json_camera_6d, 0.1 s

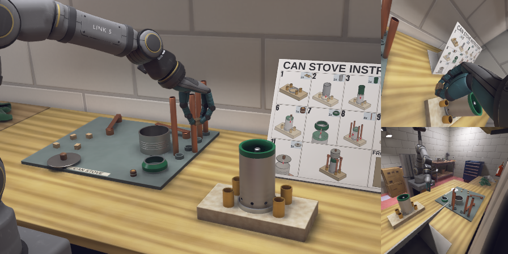R 16 -19 1127, 9 92 38, 94 -21 26, 10, tips 13 26 105, 17 50 106, 3 47 104. Base. Camera 573, -5 -93 -36
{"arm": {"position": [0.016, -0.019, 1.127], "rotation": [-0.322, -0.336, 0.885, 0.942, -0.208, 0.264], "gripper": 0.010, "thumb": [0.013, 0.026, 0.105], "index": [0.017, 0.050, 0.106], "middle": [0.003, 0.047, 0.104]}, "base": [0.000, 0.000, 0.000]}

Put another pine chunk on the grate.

{"arm": {"position": [0.062, -0.016, 1.066], "rotation": [-0.239, -0.344, 0.908, 0.964, -0.196, 0.179], "gripper": 0.000, "thumb": [0.015, 0.037, 0.101], "index": [0.017, 0.039, 0.102], "middle": [0.004, 0.047, 0.104]}, "base": [0.000, 0.000, 0.000]}
